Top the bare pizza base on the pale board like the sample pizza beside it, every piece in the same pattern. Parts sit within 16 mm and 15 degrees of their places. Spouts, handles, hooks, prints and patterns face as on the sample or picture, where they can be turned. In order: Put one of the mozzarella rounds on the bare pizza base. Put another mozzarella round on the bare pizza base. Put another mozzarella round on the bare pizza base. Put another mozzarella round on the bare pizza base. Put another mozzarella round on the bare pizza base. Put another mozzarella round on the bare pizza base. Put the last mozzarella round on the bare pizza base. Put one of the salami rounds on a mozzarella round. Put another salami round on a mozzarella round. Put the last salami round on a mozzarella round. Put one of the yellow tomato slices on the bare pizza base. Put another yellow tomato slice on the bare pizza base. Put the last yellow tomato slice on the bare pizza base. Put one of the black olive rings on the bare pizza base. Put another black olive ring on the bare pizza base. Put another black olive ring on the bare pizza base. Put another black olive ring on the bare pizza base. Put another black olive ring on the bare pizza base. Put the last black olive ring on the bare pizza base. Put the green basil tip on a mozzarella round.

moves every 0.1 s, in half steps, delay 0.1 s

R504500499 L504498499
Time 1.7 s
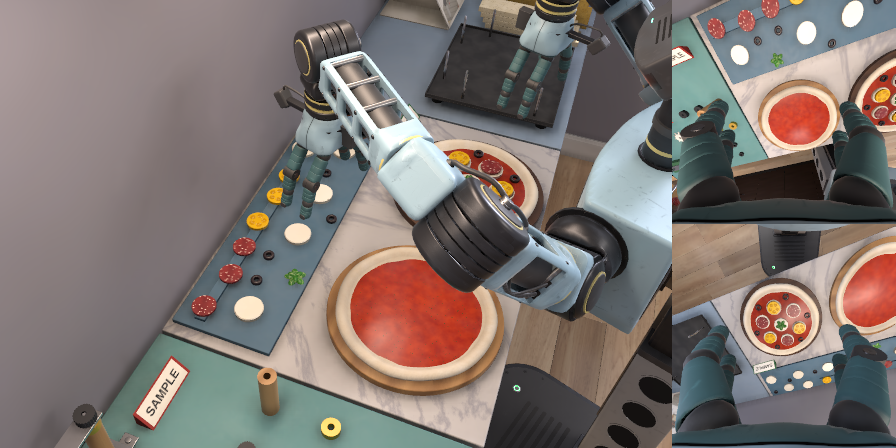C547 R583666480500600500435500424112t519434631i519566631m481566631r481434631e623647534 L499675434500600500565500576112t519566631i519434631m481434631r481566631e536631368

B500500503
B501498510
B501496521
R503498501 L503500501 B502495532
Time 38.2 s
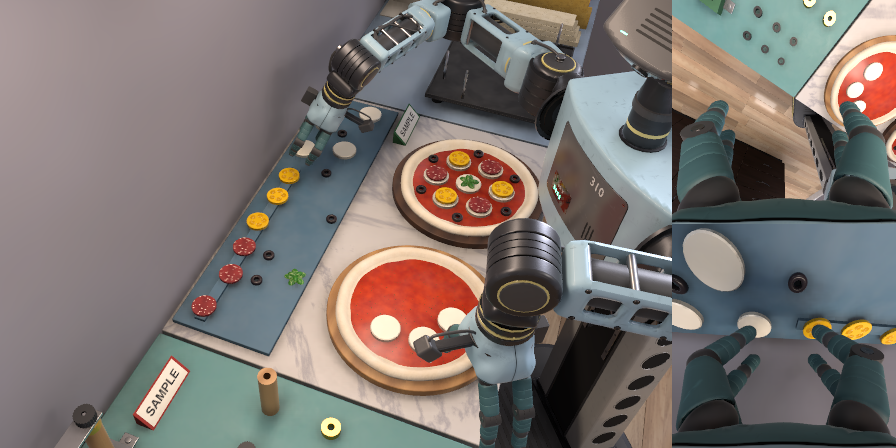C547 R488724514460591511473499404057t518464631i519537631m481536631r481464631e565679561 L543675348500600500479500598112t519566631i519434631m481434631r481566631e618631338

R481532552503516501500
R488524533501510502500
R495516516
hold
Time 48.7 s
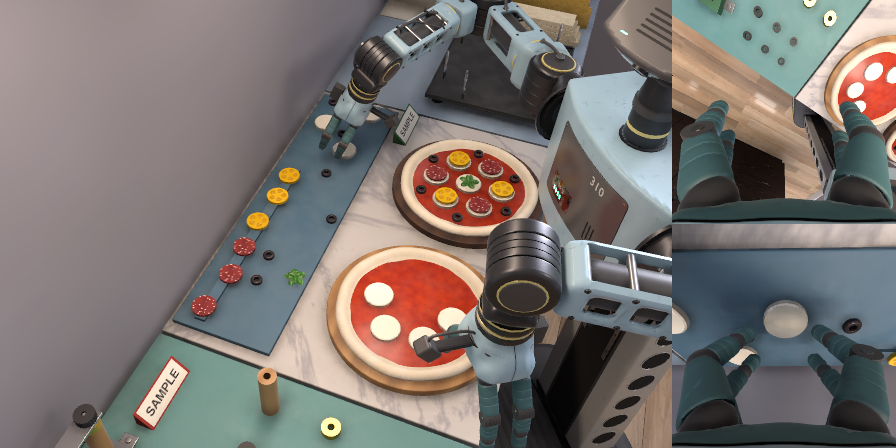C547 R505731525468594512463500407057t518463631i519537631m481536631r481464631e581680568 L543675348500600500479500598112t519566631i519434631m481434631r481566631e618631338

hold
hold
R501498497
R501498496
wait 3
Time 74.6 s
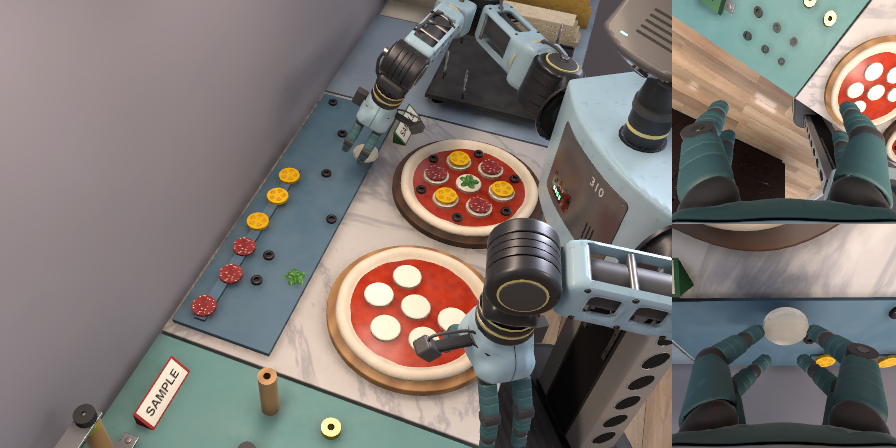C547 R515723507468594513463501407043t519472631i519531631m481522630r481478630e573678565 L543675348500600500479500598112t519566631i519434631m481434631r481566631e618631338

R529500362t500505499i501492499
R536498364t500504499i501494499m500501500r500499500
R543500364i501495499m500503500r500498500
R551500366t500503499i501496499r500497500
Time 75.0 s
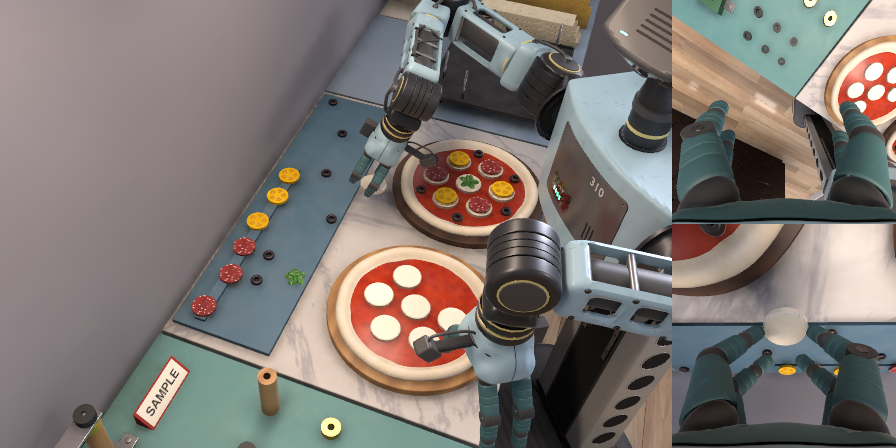C547 R519723485468594514463501407042t518472631i519531631m481521630r481479630e553671552 L543675348500600500479500598112t519566631i519434631m481434631r481566631e618631338

R556500368i501496499
R564498372t500504499i501492499m500499500r500501500e432474366
R569498375t500505499i501491499m500497500r500502500
R574498377i501490499r500503500
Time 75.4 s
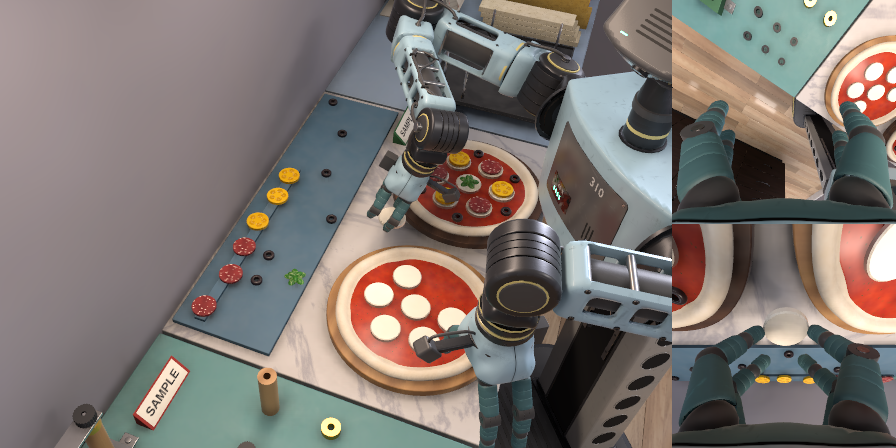C547 R527723463468594514463501407043t518472631i519532631m481524630r481476630e538667532 L543675348500600500479500598112t519566631i519434631m481434631r481566631e618631338

R575500381i501491498
R572500391i501491498
R566502403
R555510423i501492499
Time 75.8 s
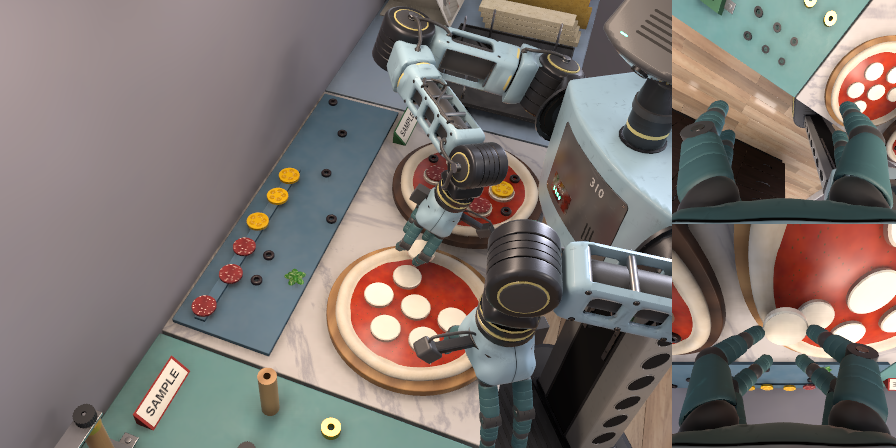C547 R539723444468594514463501407042t518472631i519531631m481521630r481479630e532664508 L543675348500600500479500598112t519566631i519434631m481434631r481566631e618631338

R542518442
R526528464t500504499i501493499m500501500r500499500e502506453
R515532481i501494499m500502500r500498500
R508530491i501494499
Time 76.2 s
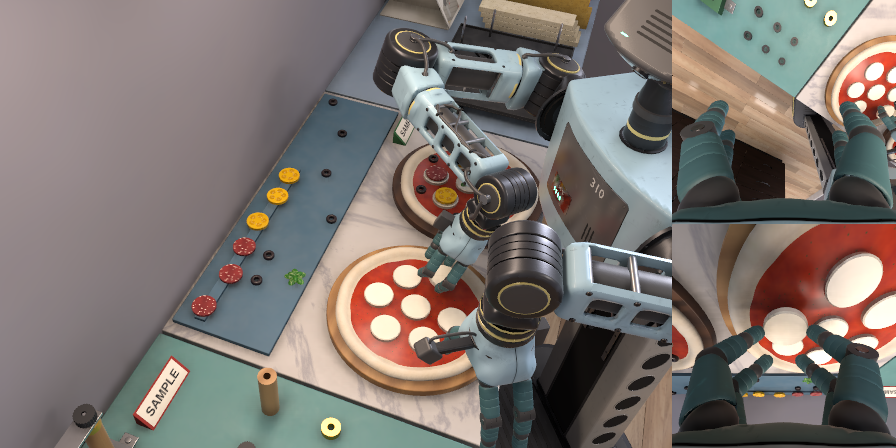C547 R546725432468594513463501407042t518473631i519531631m481521630r481479630e532665494 L543675347500600500479500598112t519566631i519434631m481434631r481566631e618631338

R504524499i501493499m500501500
R503514501i501493499
R501508502i501493499
hold
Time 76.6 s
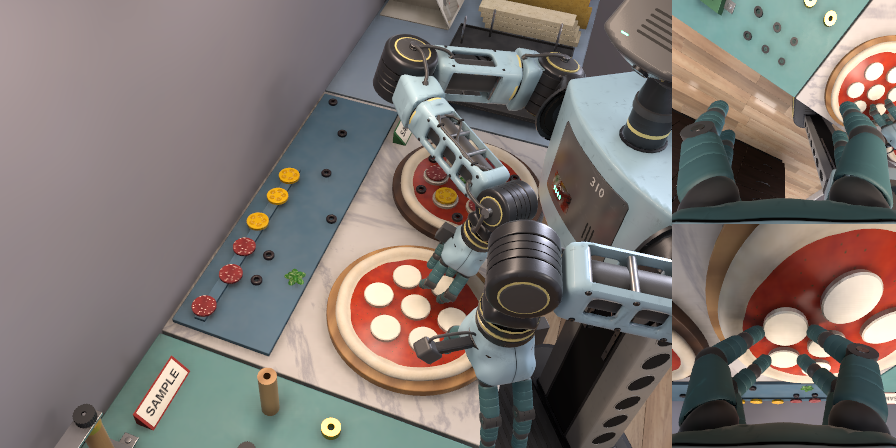C547 R547730431468594513463500407042t518472631i519531631m481523630r481477630e532666492 L543675348500600500479500598112t519566631i519434631m481434631r481566631e618631338

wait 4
R501498504
R502498506
hold
hold
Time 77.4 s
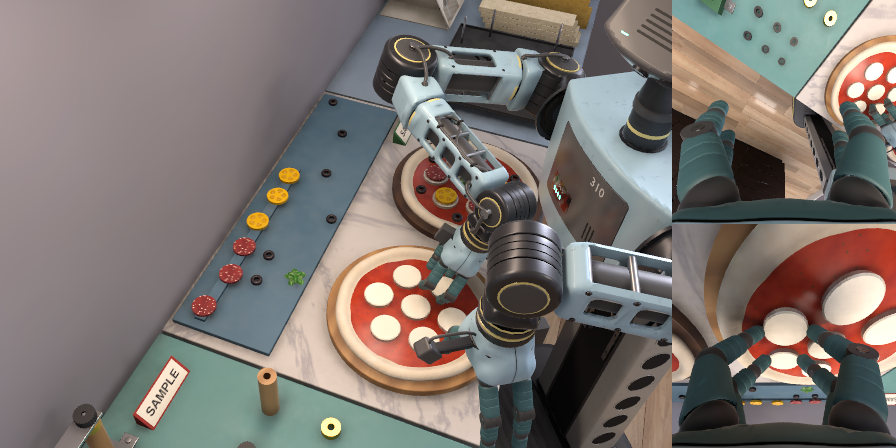C547 R547730431468594513463500407043t518472631i519531631m481523630r481477630e532666492 L543675347500600500479500598112t519566631i519434631m481434631r481566631e618631338

hold
hold
R501492502t500502500i500496500
R501486502t500499500i500499500
R501476502t500498500i500502500m500502500r500498500
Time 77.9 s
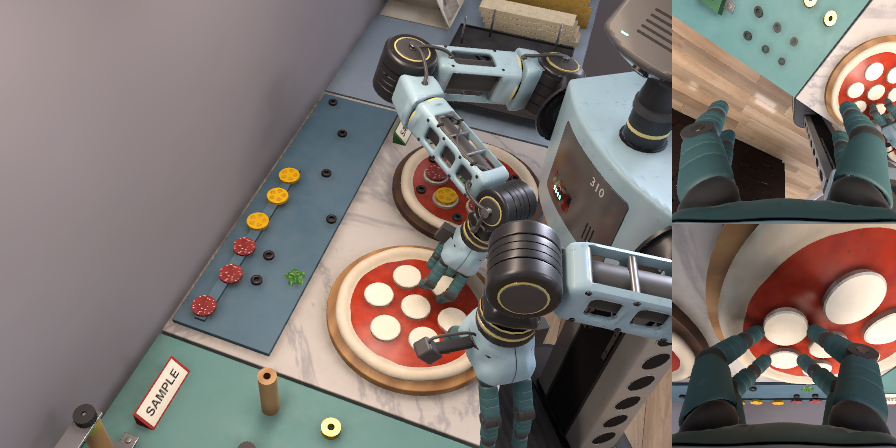C547 R547729431468594513463500407043t518472631i519532631m481523630r481477630e532666493 L543675347500600500479500598112t519566631i519434631m481434631r481566631e618631338

R497470503t500496500i500504500m500505500r500495500
R483466499499492504500t500492500i500509500m500512501r500488501
R461466498499484509500t500493500i500505500m500511501r500489501
R432476492498478513500i500501500m500509501r500491501
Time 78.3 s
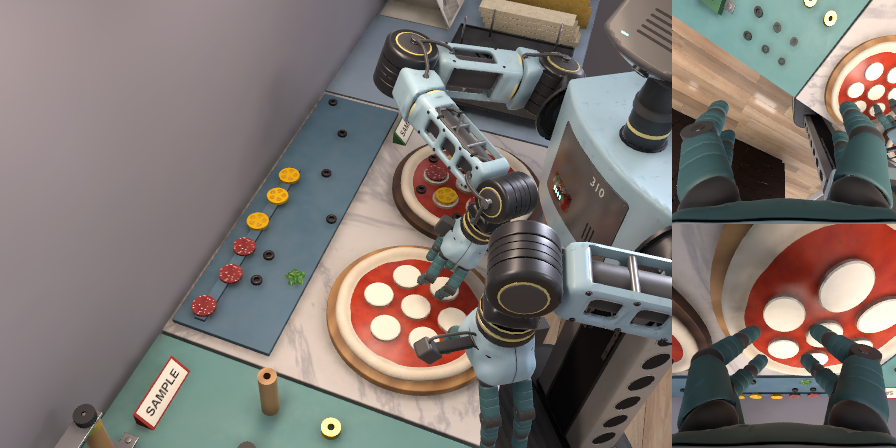C547 R545725431467594512465500406055t518466631i519537631m481529631r481470631e532665493 L543675347500600500479500598112t519566631i519434631m481434631r481566631e618631338

R405486491499474515500
R383494489499470515500
R370496487499470515500e499500536
R362498488499468517500m500501500
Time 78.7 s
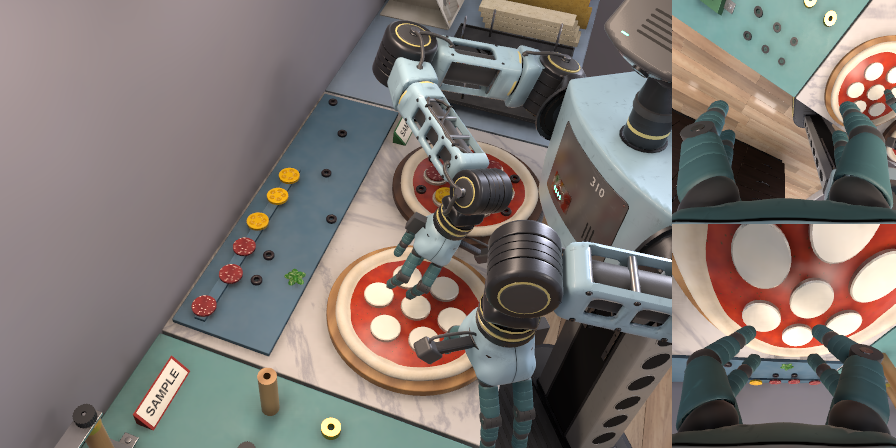C547 R530722429459591506479497402057t518463631i519537631m481535631r481464631e532663498 L543675348500600500479500598112t519566631i519434631m481434631r481566631e618631338

R359498486499468517500
R359498486499468517500
R359496486497470518500
R359498486497470518500e498512513
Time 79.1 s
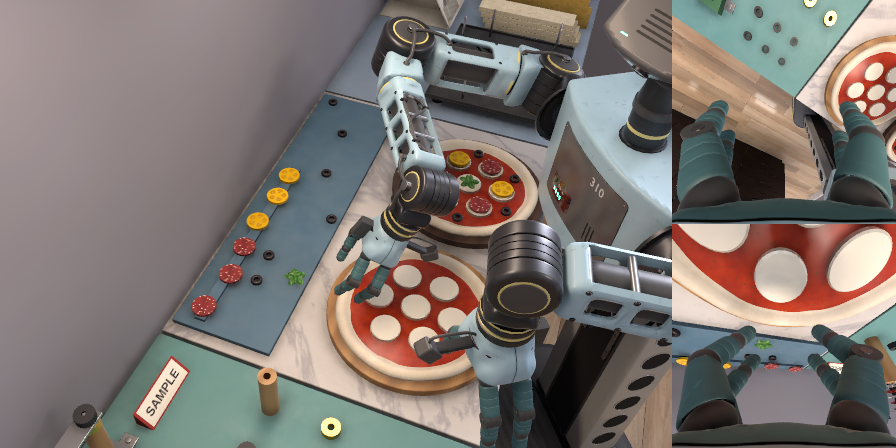C547 R507722426452587498497496400057t518463631i519537631m481536631r481464631e532664503 L543675348500600500479500598112t519566631i519434631m481434631r481566631e618631338

R360498488497468518500
R360498488497468518500
R360496488497468518500
R360498488497468518500
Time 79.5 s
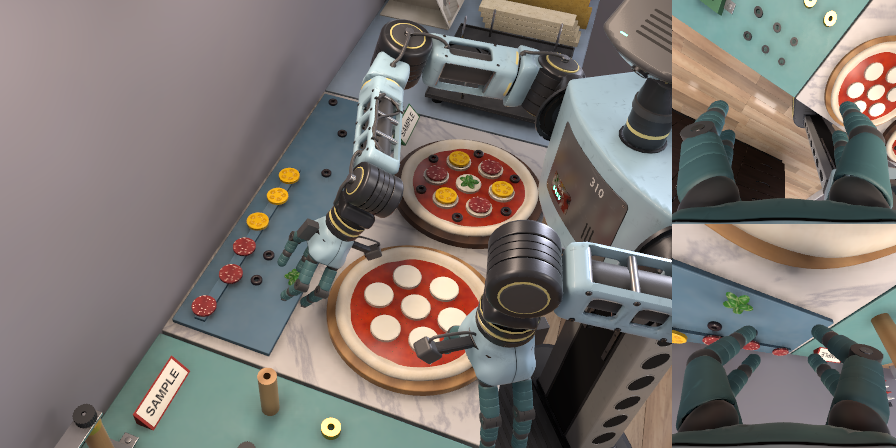C547 R483722424445583488514496401057t518463631i519537631m481536631r481464631e531667505 L543675348500600500479500598112t519566631i519434631m481434631r481566631e618631338

R360498488498468520500e496524476
R368506488498470520500
R379514489498470520500
R400524490497470518500
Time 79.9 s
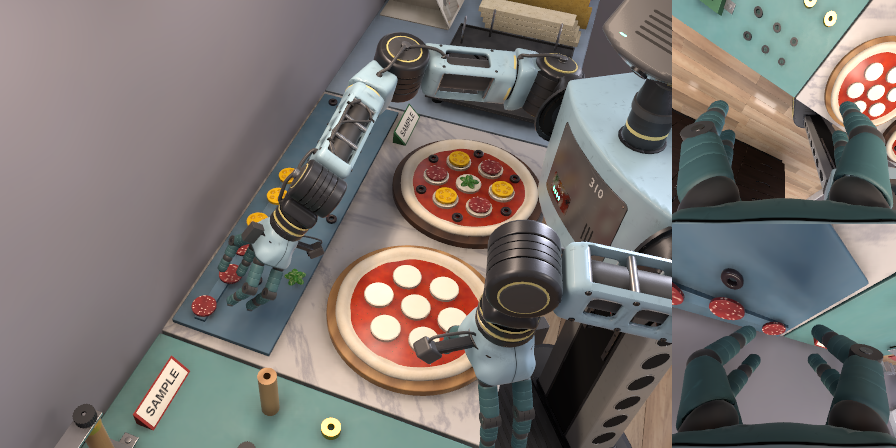C547 R461722421441578478532497405057t518463631i519537631m481536631r481464631e531671501 L543675348500600500479500598112t519566631i519434631m481434631r481566631e619632338

R420528494497470518500
R446528496498478513500
R466524498499486509500
R483516499
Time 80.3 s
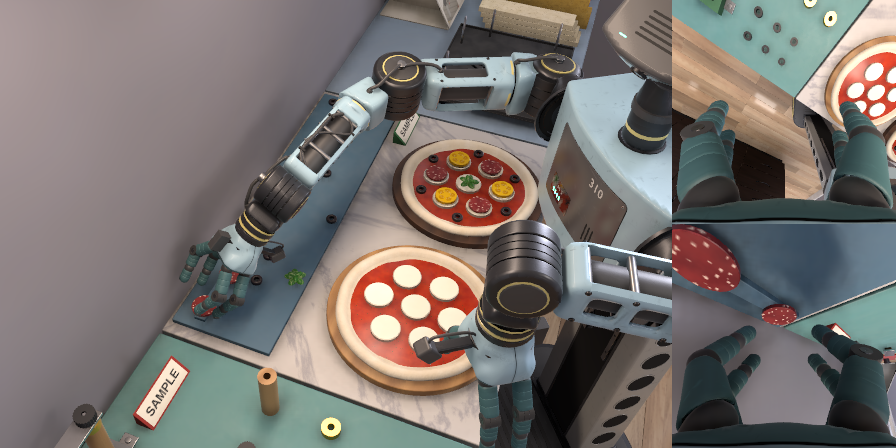C547 R448726420439573469546500411057t518463631i519537631m481536631r481464631e530677497 L543675348500600500479500598112t519566631i519434631m481434631r481566631e619632338

hold
hold
hold
hold
R505512503t500503500i500496500m500496500r500504500
